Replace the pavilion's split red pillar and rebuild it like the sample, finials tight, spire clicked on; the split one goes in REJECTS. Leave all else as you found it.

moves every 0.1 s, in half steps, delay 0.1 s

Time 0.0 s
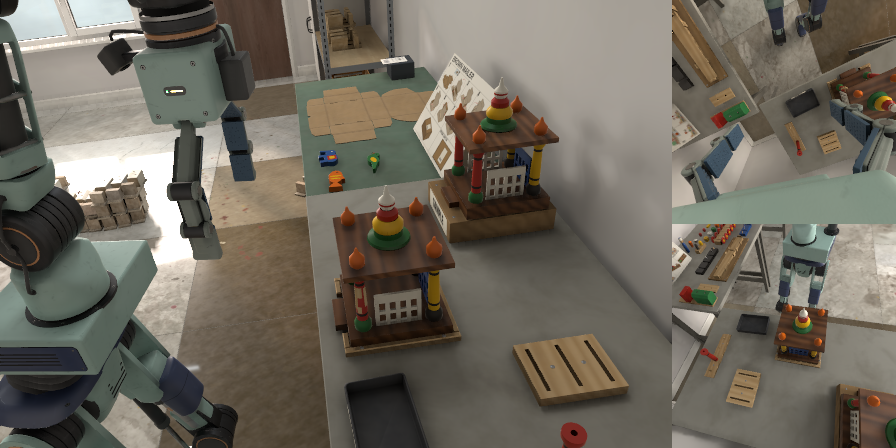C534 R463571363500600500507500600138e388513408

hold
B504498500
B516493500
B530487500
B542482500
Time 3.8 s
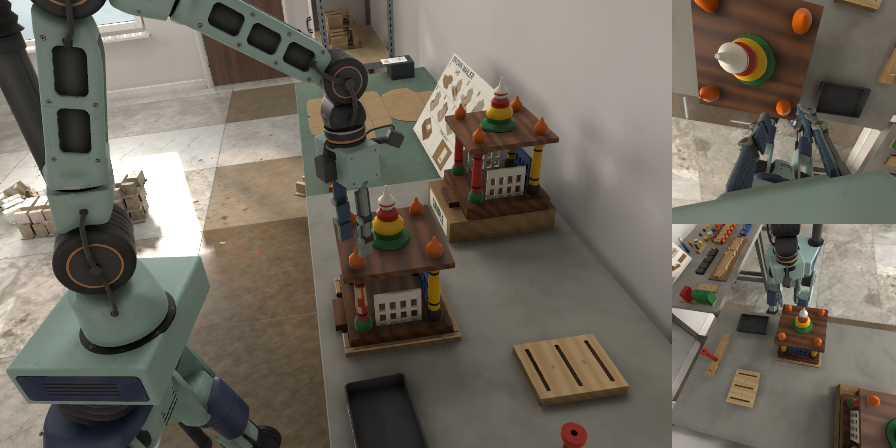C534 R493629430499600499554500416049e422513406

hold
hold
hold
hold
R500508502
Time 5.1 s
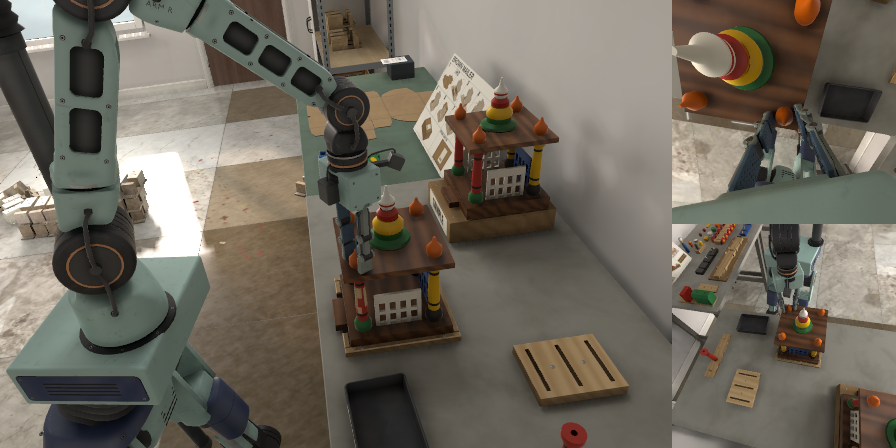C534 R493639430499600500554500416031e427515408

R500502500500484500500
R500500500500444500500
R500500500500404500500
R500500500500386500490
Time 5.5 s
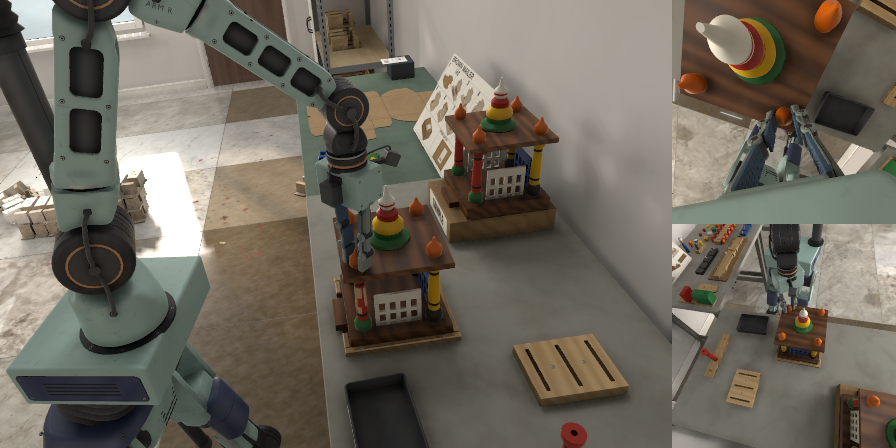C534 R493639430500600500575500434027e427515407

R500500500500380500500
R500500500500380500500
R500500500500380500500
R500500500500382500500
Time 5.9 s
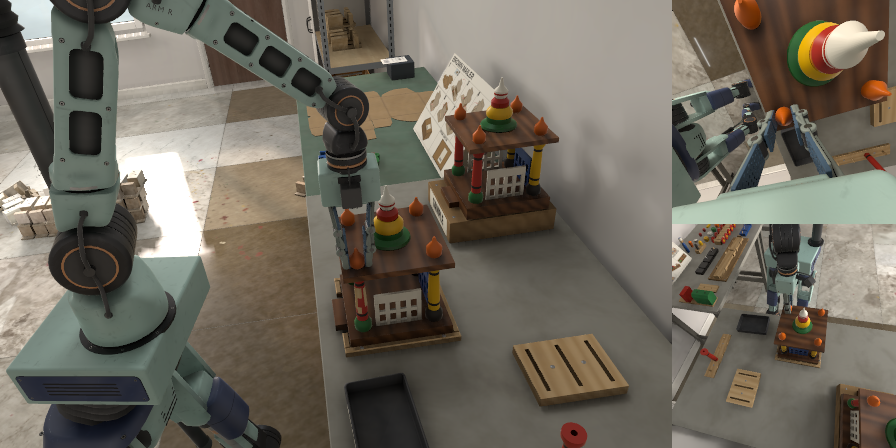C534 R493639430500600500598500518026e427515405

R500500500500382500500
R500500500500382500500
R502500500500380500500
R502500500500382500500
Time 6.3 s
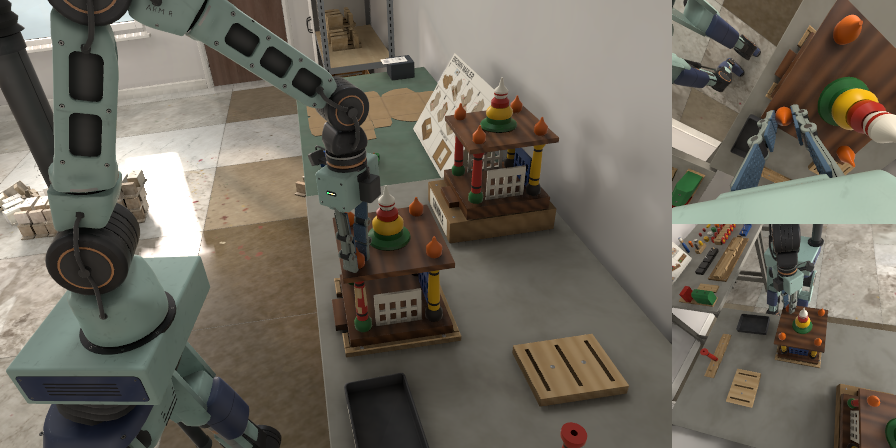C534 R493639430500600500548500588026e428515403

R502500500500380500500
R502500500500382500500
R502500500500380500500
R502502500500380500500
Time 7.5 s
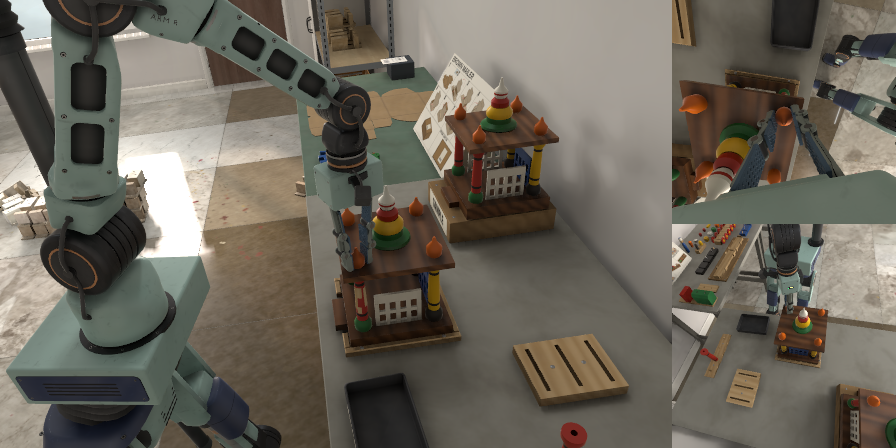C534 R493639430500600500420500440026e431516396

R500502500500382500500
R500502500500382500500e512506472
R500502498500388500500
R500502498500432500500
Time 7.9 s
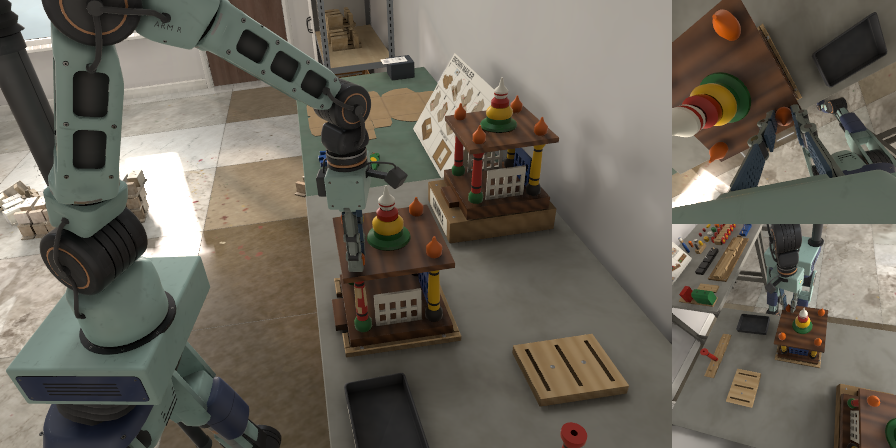C534 R493639430500600500496500400026e433517391

R500502498500476500500
hold
hold
R500502498500550500510
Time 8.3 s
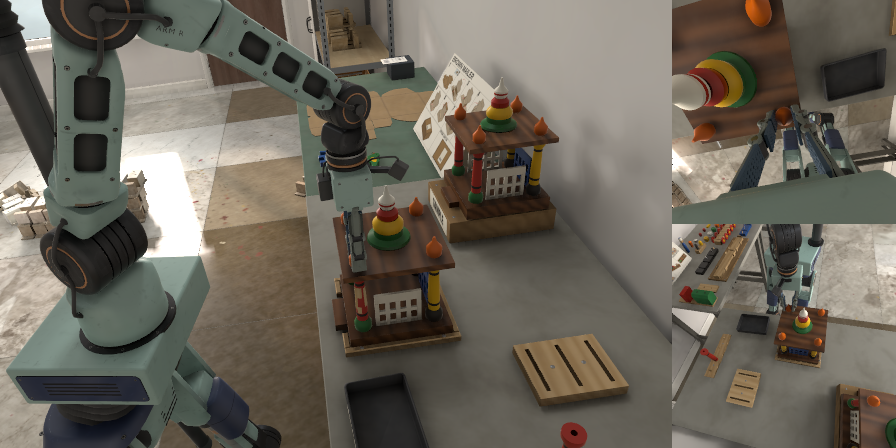C534 R493639430500600500516500401026e434517389

R500502498500600500500
R500502500500620500500
R500500502500620500500
R500498500500620500500
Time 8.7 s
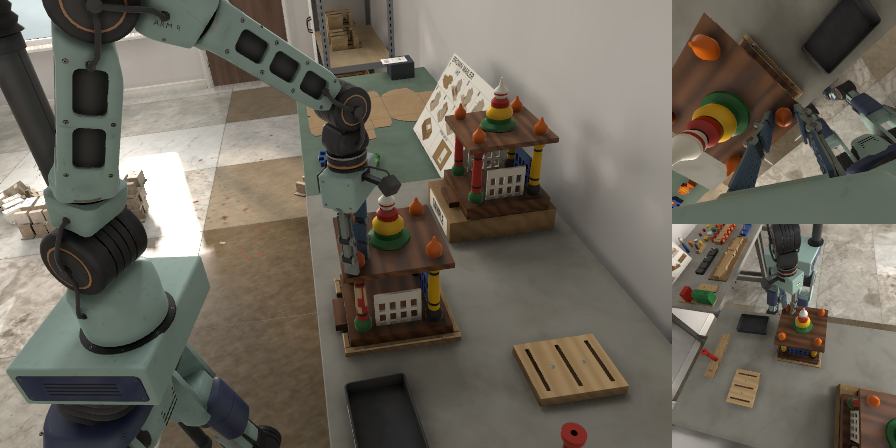C534 R493639430500600500449500414037e432517392

R500498500500620500500
R500500500500620500500
R500500502500618500500
R500500500500618500500
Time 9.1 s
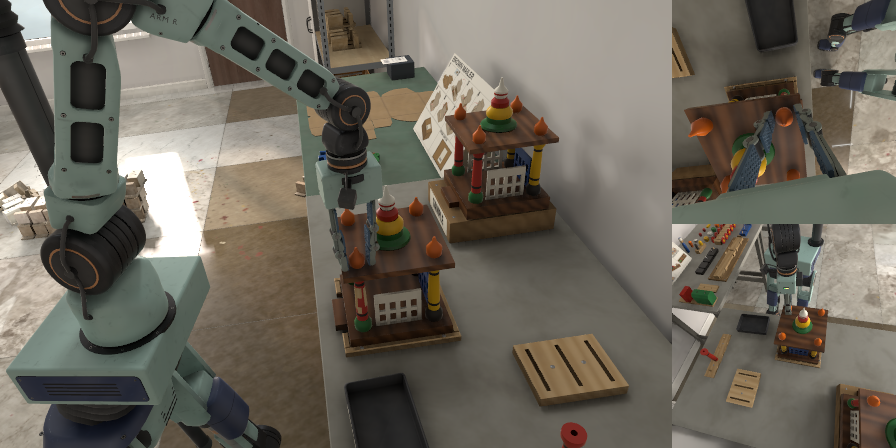C534 R493639430500600500401500487037e431516397

R500500500500620500500
R500500500500620500500
R500500500500618500500
R500500500500618500500
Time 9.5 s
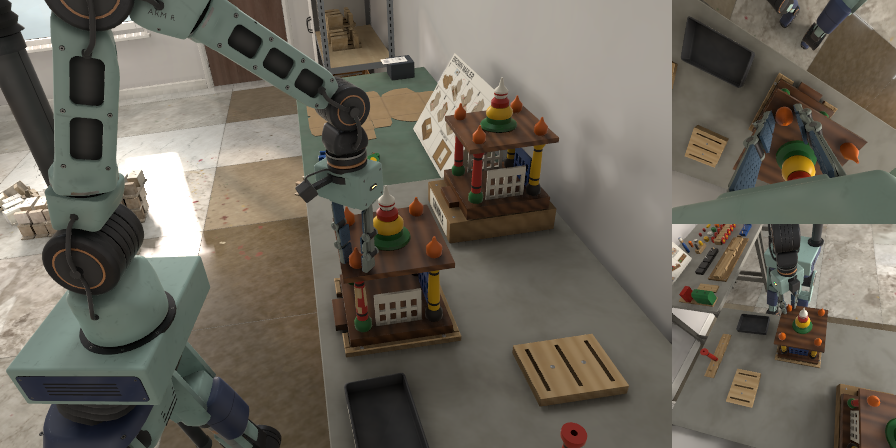C534 R493639430500600500428500569037e429515400

R500500500500620500500
R500500500500618500500
R500500500500620500500
R500500500500620500500
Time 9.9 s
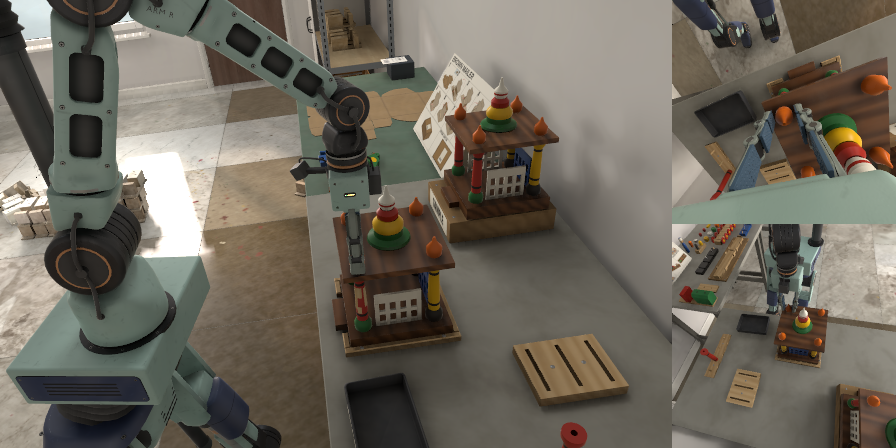C534 R493639430500600500510500600037e428515402

R500500502500618500500
R500500502500618500500
R500500500500618500500
R500500500500620500500
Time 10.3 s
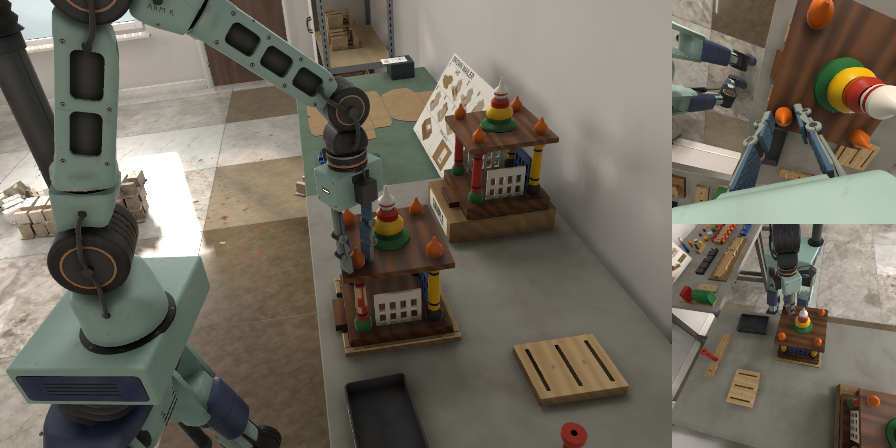C534 R493639430500600500584501554037e428515405

R500498500502618500500
R500498500500618500500
R500500500500620500500
R500502500500620500500
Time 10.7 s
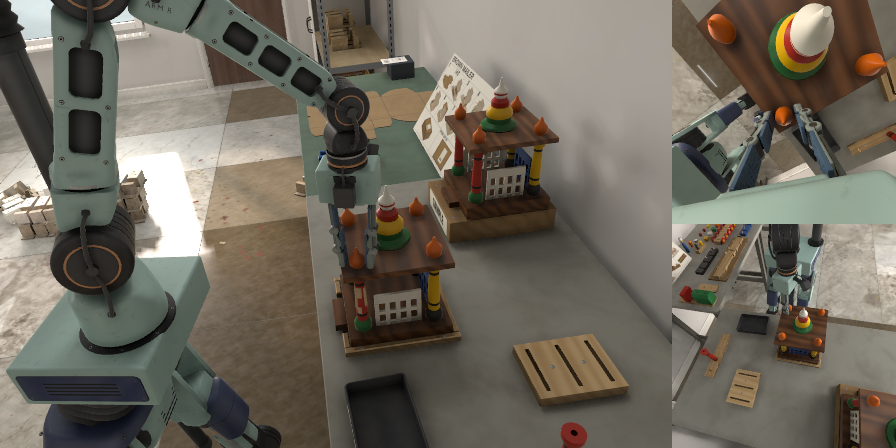C534 R493639430499600500595501468037e427515406

R500500500500608500487
R500500500500566500500
R500500500500510500500
R500500500500450500500
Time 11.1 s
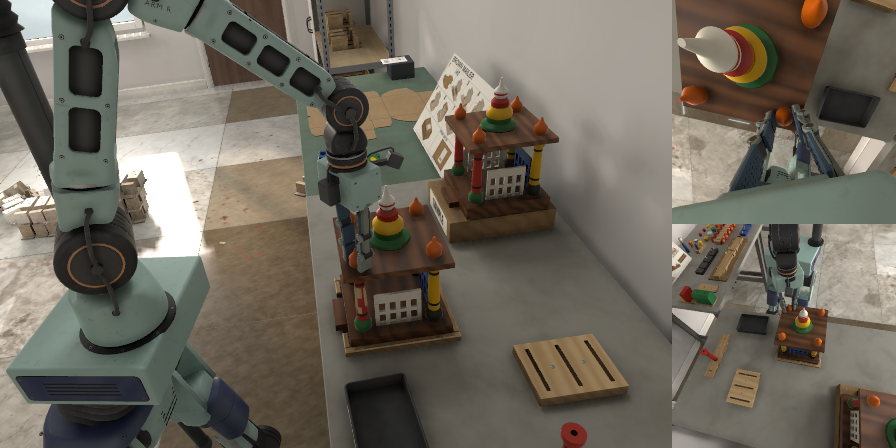C534 R493639430500600500559501419027e426515408

R500500500500404500494
R500500500500384500500
R500500500500380498500
R500500500500380498500
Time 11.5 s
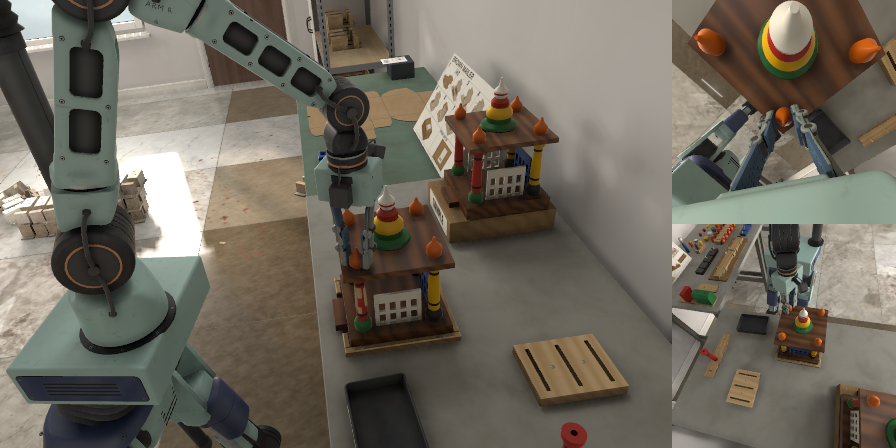C534 R493639430499600500597501476027e427515407

R500500500500382500500
R500500500500382500500
R502500500500382498500
R502500500500382498500
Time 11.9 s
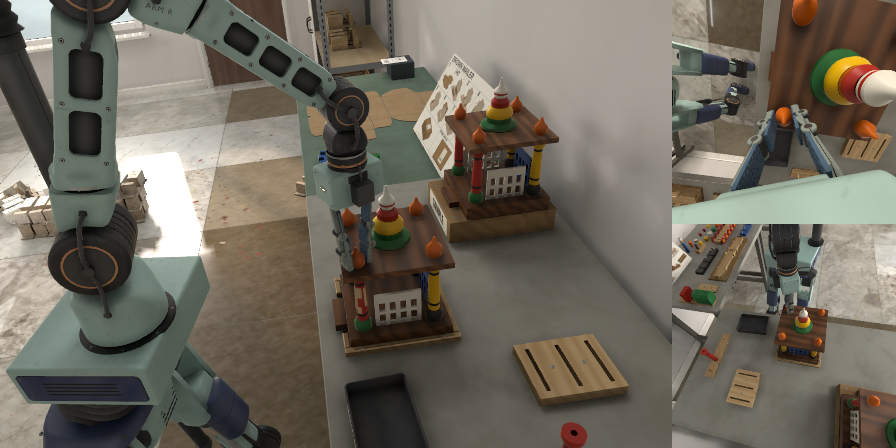C534 R492639430499600500579500561027e427515405

R502500500500380500500
R502500500500382500500
R502500500500382500500
R502500502500382498500
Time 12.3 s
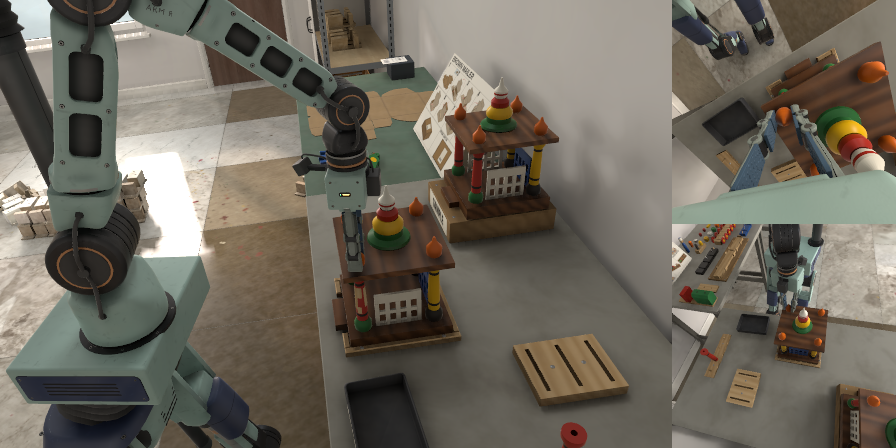C534 R492639430499600500502500600027e428515403

R502500502500380498500
R502500502500382500500
R502500502500382500500e508502483
R502500502500382500500
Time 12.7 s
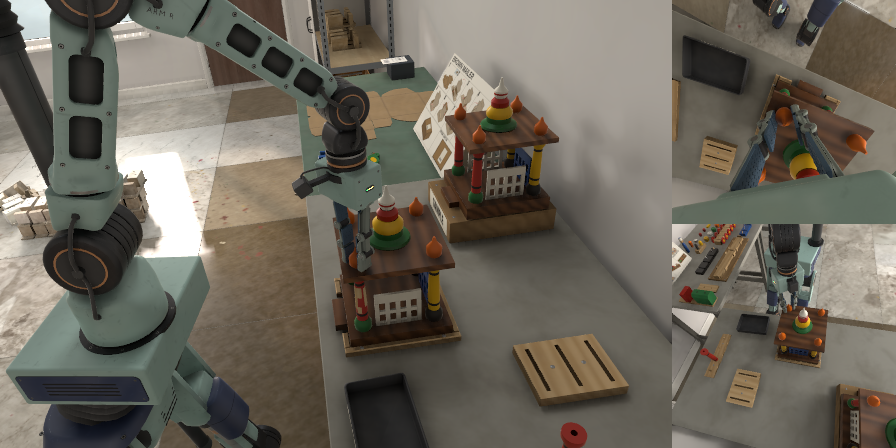C534 R492639430500600500423500564027e429515401

R502500502500382500500
R500500502500380500500
R500500502500380500500
R500500502500380500500
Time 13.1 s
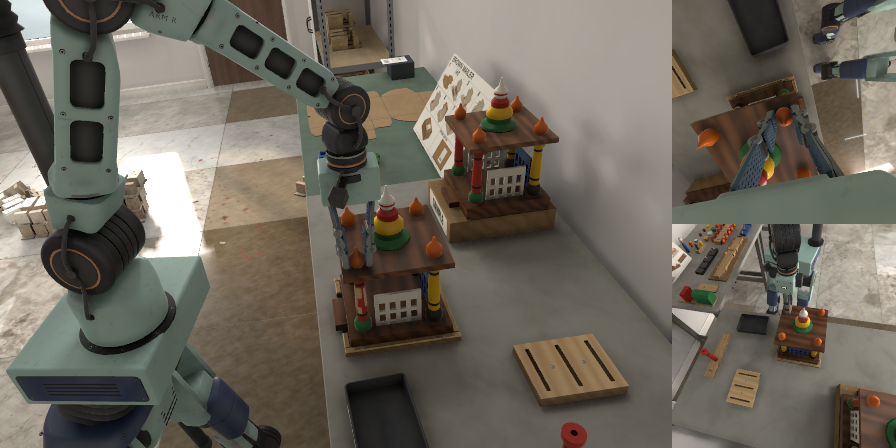C534 R493639430500600500402500480027e430516398

R500500502500384500500
R500500502500382500500
R500500502500382500500
R500502502500382502500
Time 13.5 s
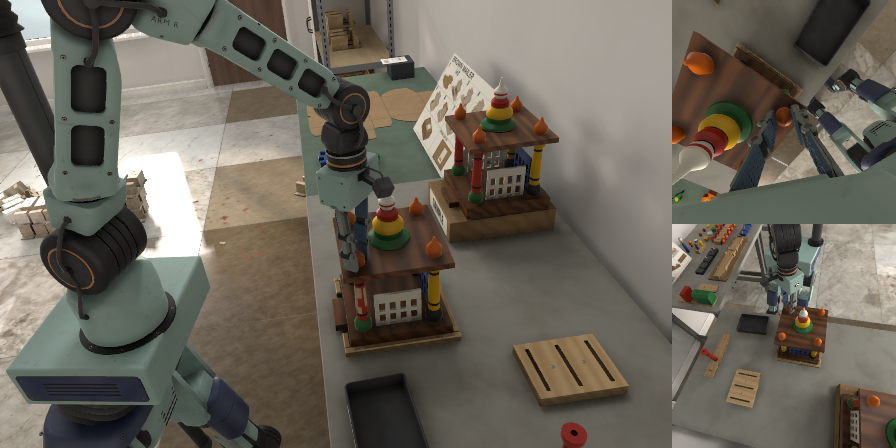C534 R493638430500600500454500411027e431516394

R498502502500390502500e514508474
R498502502500432500500
R498502502500476500500
hold
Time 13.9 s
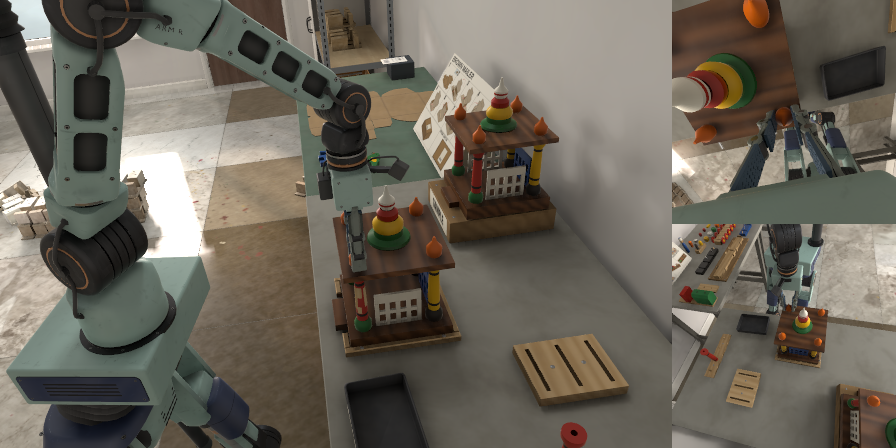C534 R493638430500600500515500401027e433517390

hold
R500500500500500500500
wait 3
R498500502500552500510
R498500502500602500509
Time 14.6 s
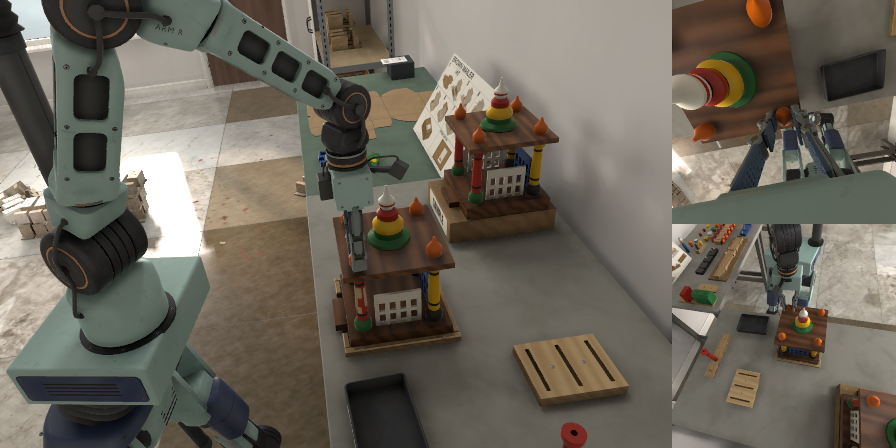C534 R493638430500600500517500401027e433517390

R498500502500618500500
R500500500500620500500
R500500498500618500500
R500500498500620500500
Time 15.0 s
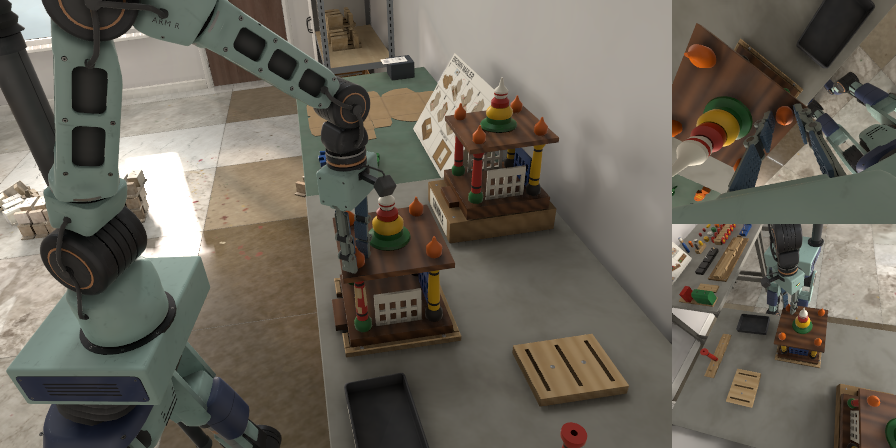C534 R493639431500600500439500420036e432516394

R500500500500618500500
R500500500500618500500
R500500500500618500500
R500500500500618500500
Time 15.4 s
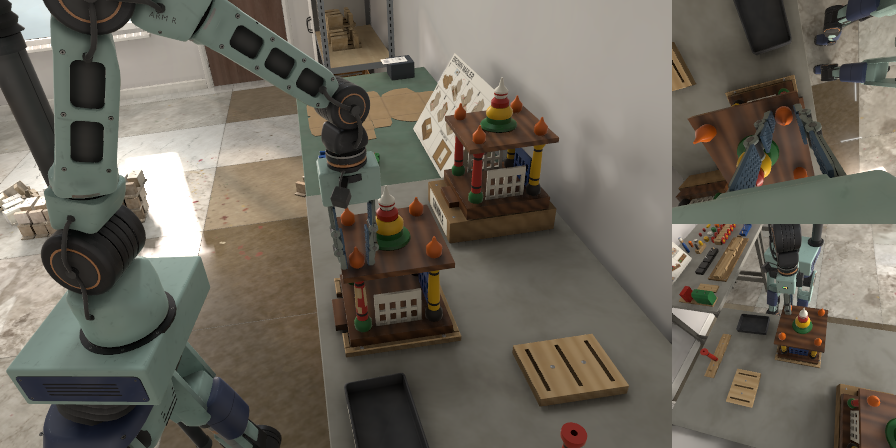C534 R493639430500600500400500498036e430516398

R500500500500620500500
R500500500500620500500
R500500500500618500500
R500500500500618500500
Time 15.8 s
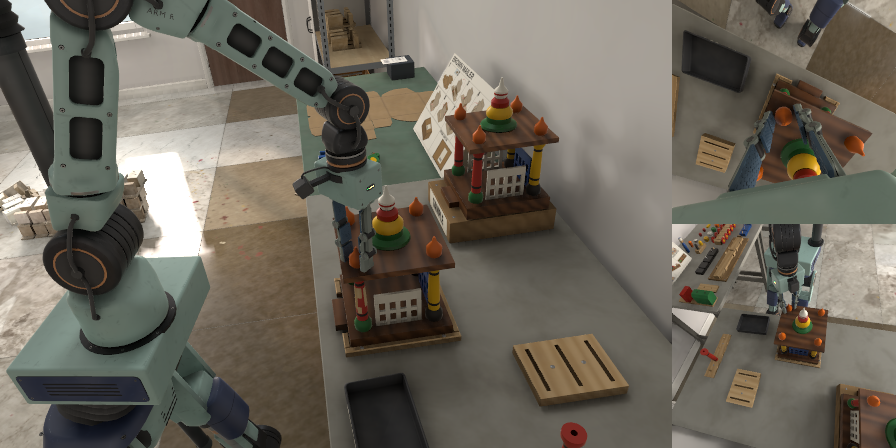C534 R493639430500600500437500577036e429515401

R500500500500618500500
R500500500500618500500
R500498500500618500500
R500498500500620500500
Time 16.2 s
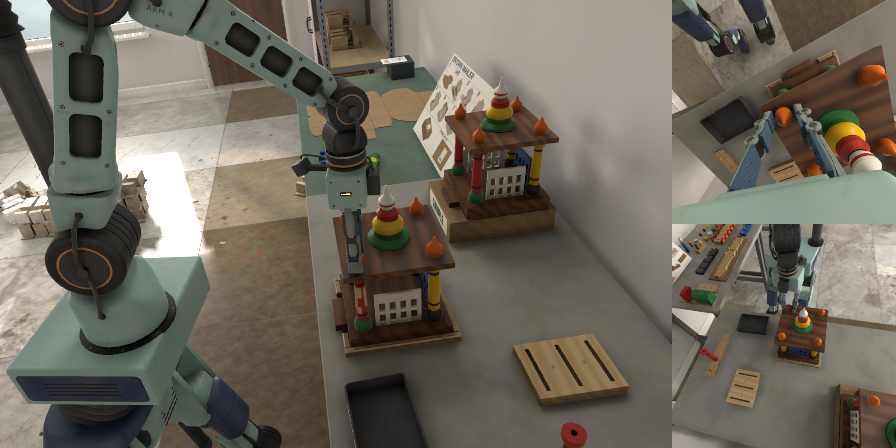C534 R492639430500600500520500598036e428515403

R500500500500620500500
R500500500500618500500
R500500500500618500500
R500500500500618500500
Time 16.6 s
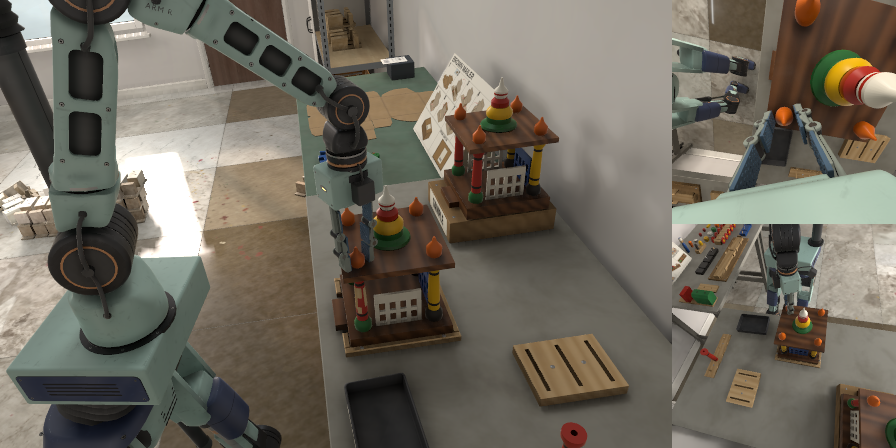C534 R493639430499600500590501544036e427515405

R500500500500620500500
R500500500500620498500
R500500500500620500500
R500500500500610500487
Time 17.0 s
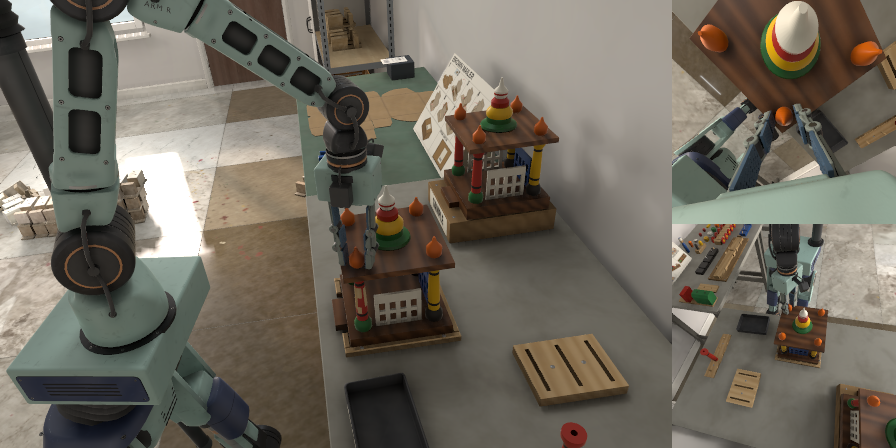C534 R493639430500600500591500458036e426515407

R500500500500564500500
R500500500500510500500
R500500500500450500500
R500500500500404500500
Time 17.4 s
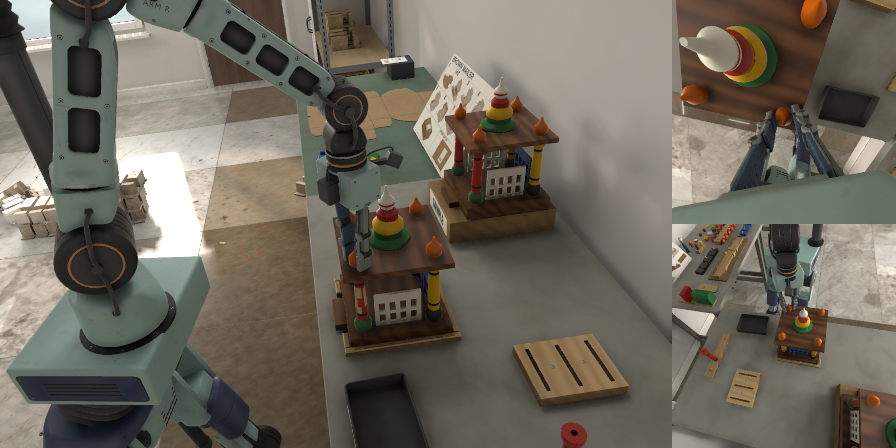C534 R493638430500600500560500420028e426515408

R500500500500384500500
R500500500500382500494
R500500500500382500500
R500500500500380500500
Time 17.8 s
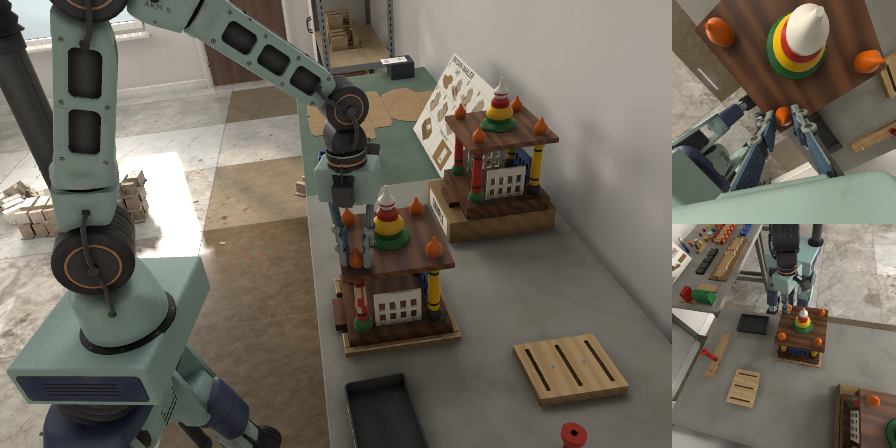C534 R493638430500600500599500487027e427515406

R500500500500380500500
R500500500500382500500
R500500500500380500500
R500500502500382500500
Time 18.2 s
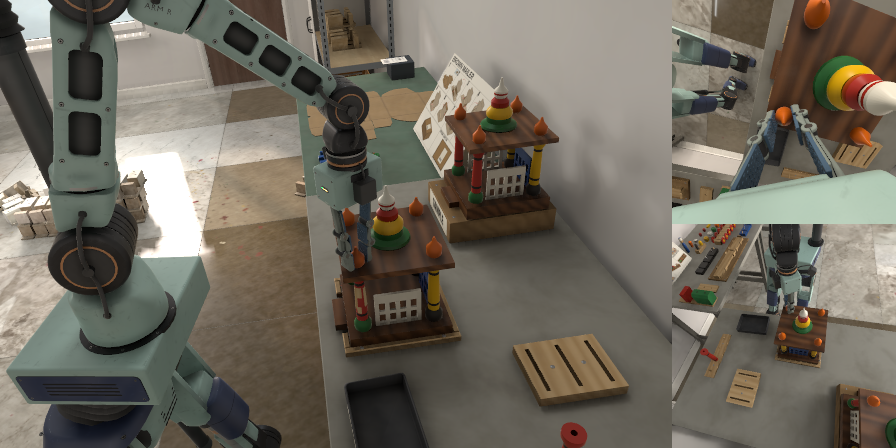C534 R493638430499600500572500570027e427515404

R500500502500382500500
R500500502500382500500
R500500502500382500500
R500500502500382500500
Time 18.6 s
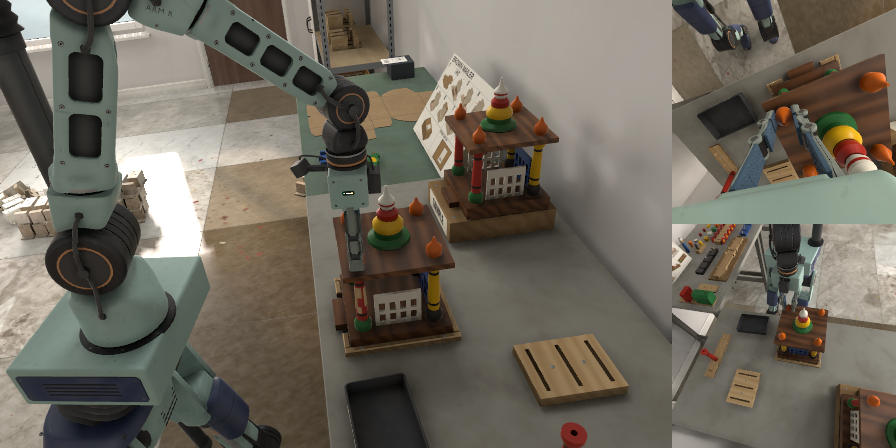C534 R492638430499600500490500600027e428515403

R500500502500382500500
R500500502500382500500
R500500502500382500500e508502483
R500500502500382500500
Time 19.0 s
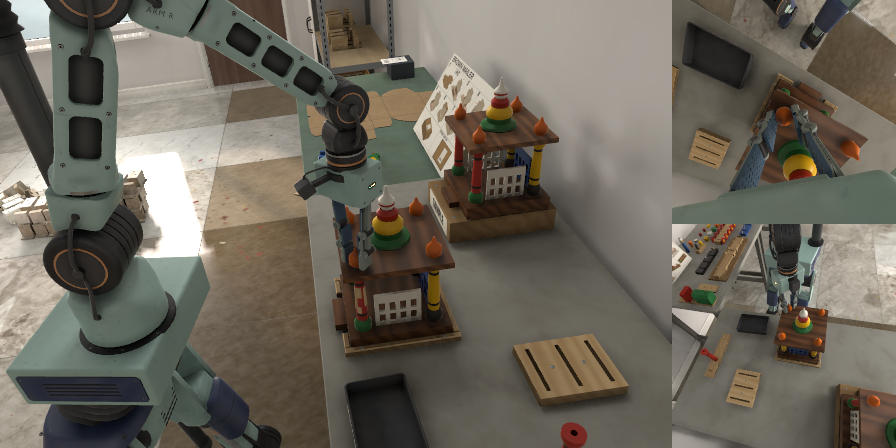C534 R492638430500600500416500555027e429515401

R500500502500382500500
R500500502500382500500
R500502502500382500500
R500502502500382500500
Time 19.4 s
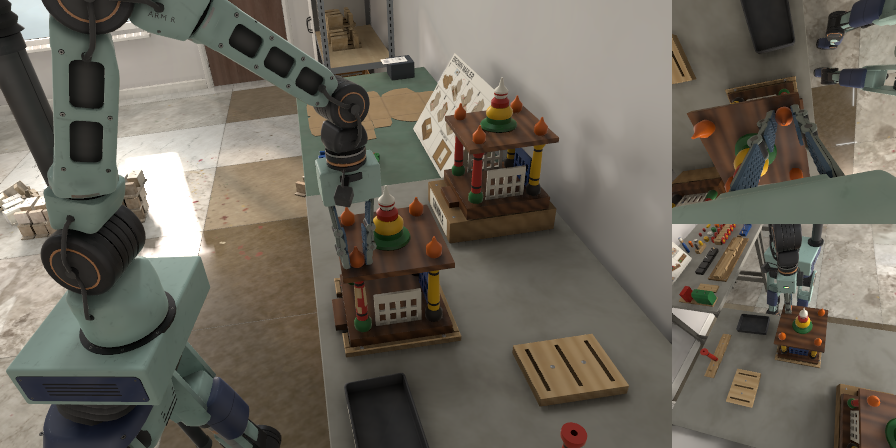C534 R493638430500600500405500470027e430516397

R500502502500380502500
R500502502500380502500
R500502502500380500500
R500502502500390500500
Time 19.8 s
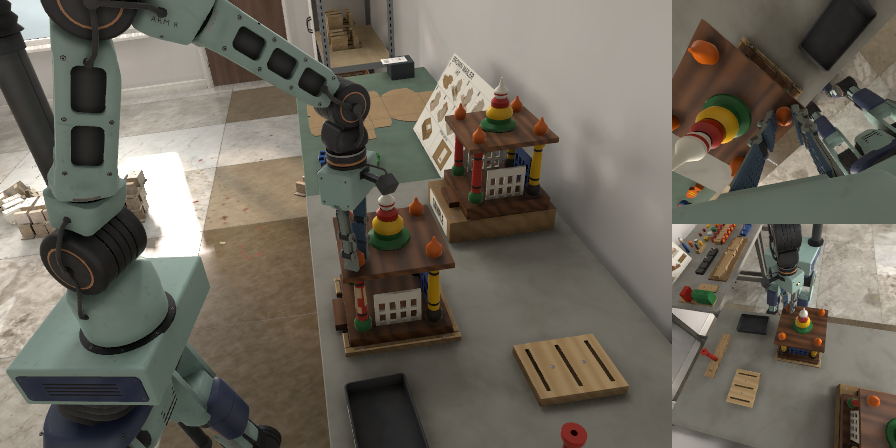C534 R493638430500600500464500407027e432516394

R500502502500432500500
R500502502500476500500
hold
hold
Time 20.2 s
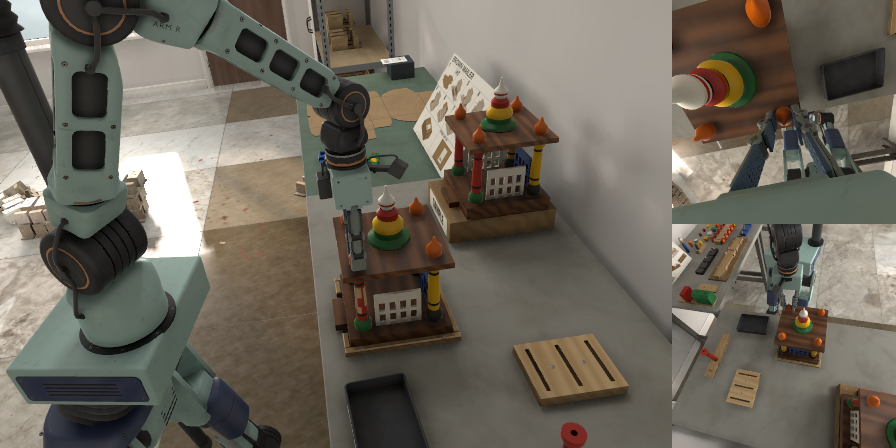C534 R493638430500600500516500401027e433517391

R500502502500550500510
R500502502500600500509
R500500502500620500500
R500498498500620500500
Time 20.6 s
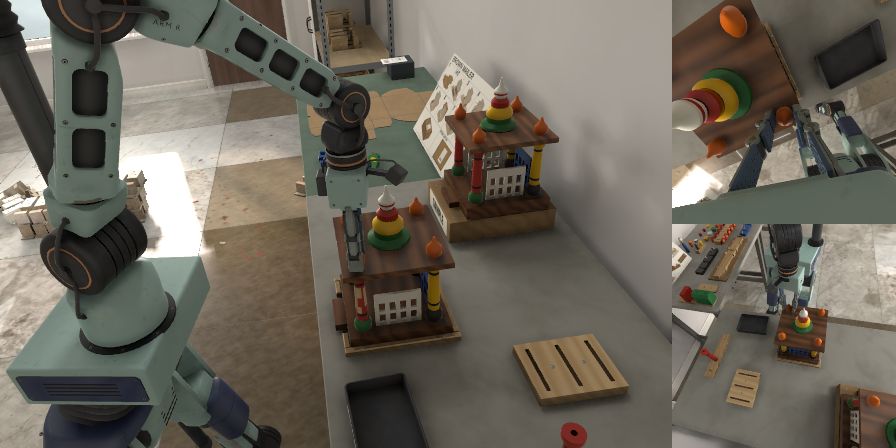C534 R493638431500600500480500402036e432516393

R500500498500620500500
R500500500500620500500
R500500500500618500500
R500500500500618500500
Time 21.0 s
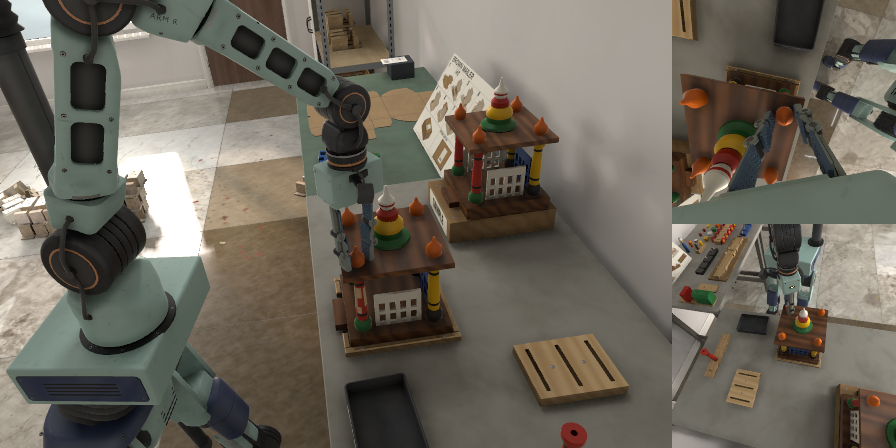C534 R493638431500600500411500455036e430516397

R500500500500620500500
R500500500500620500500
R500500500500618500500
R500500500500620500500
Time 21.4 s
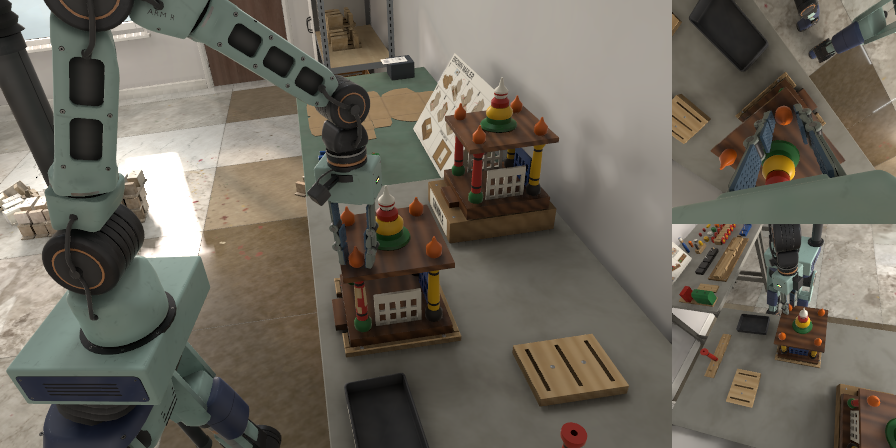C534 R493638430500600500409500541036e429515400

R500500500500620500500
R500500498500618500500
R500500500500618500500
R500500500500620500500
